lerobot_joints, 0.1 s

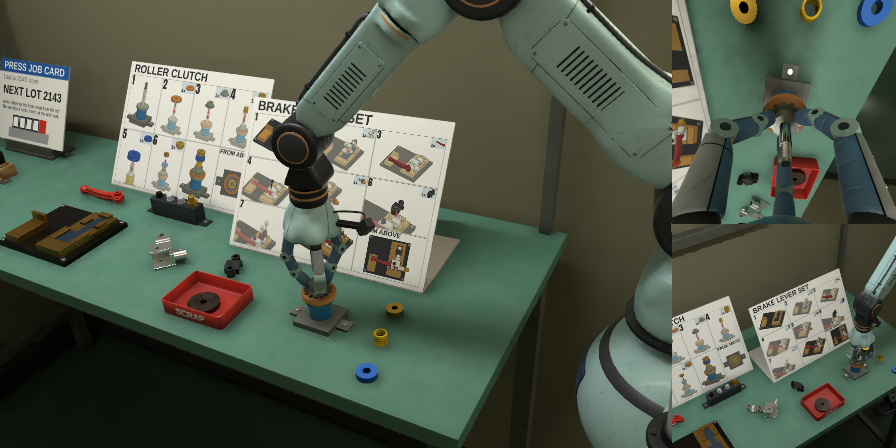R joints -15 35 98 -2 41 -60, 497 137 82, 1 0 -100, 22 98 0, 25, tips 0 -19 147, 19 11 147, -18 10 146. Torso joints 306. Base. Camera -124 800 714, 56 -65 -50, -78 -62 -7
{"j1.pos": -15.2, "j2.pos": 34.8, "j3.pos": 98.4, "j4.pos": -2.4, "j5.pos": 41.3, "j6.pos": -60.4, "grip.pos": 17, "thumb_x.pos": 0.0, "thumb_y.pos": -18.9, "thumb_z.pos": 147.1, "index_x.pos": 18.9, "index_y.pos": 10.9, "index_z.pos": 146.9, "middle_x.pos": -17.6, "middle_y.pos": 10.4, "middle_z.pos": 146.3, "t1.pos": 306.5, "forward.pos": 0.0, "left.pos": 0.0, "turn_left.pos": 0.0}

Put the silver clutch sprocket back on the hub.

{"j1.pos": -15.2, "j2.pos": 34.9, "j3.pos": 98.4, "j4.pos": -2.4, "j5.pos": 41.1, "j6.pos": -60.5, "grip.pos": 22, "thumb_x.pos": 0.0, "thumb_y.pos": -22.9, "thumb_z.pos": 147.1, "index_x.pos": 22.9, "index_y.pos": 12.9, "index_z.pos": 146.9, "middle_x.pos": -21.6, "middle_y.pos": 12.4, "middle_z.pos": 146.3, "t1.pos": 306.4, "forward.pos": 0.0, "left.pos": 0.0, "turn_left.pos": 0.0}
